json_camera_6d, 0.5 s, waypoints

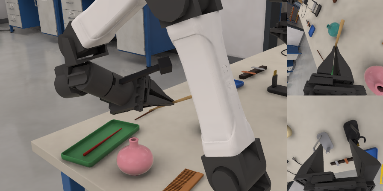R 486 -126 1074, 9 94 34, -84 25 -48, 75. L 54 13 778, 69 31 66, -8 93 -35, 4. Camera 1206, -5 -93 -36
{"right": {"position": [0.486, -0.126, 1.074], "rotation": [0.531, 0.241, -0.813, -0.843, 0.251, -0.476], "gripper": 0.075}, "left": {"position": [0.054, 0.013, 0.778], "rotation": [0.719, -0.185, -0.670, -0.083, 0.934, -0.348], "gripper": 0.004}}

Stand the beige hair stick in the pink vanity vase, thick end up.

{"right": {"position": [0.485, -0.126, 1.074], "rotation": [0.531, 0.240, -0.813, -0.843, 0.251, -0.476], "gripper": 0.075}, "left": {"position": [0.035, -0.008, 0.743], "rotation": [0.668, -0.619, -0.413, 0.442, 0.777, -0.449], "gripper": 0.000}}
